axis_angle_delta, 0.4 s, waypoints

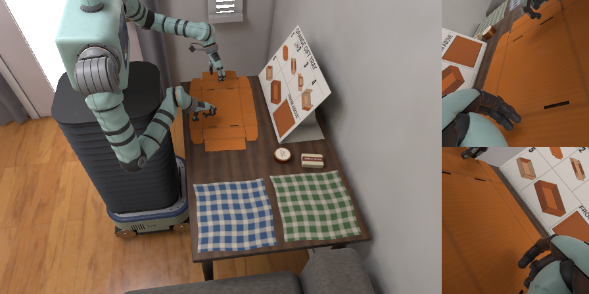R 335 -44 33, 7 1 -100, 97 22 7, 36, tips 13 7 94, 13 73 95, 5 37 63. L 410 206 39, -5 2 -100, -53 85 4, 50, tips 13 -8 105, 18 -70 105, 3 -71 105. Base. Camera 290 -987 1063, 7 60 -79, 99 -13 -1

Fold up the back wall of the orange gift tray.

right position: 1.3 -0.3 0.0; rotation: -0.03 0.04 1.00 12.9; gripper: 3.6; thumb: 0.0 0.0 0.0; index: 0.0 0.0 0.0; middle: 0.0 0.0 0.0
left position: 1.7 0.7 0.5; rotation: 0.21 0.31 0.93 11.9; thumb: 0.0 0.0 0.0; index: 0.0 0.0 0.0; middle: 0.0 0.0 0.0
base: 0.0 0.0 0.0
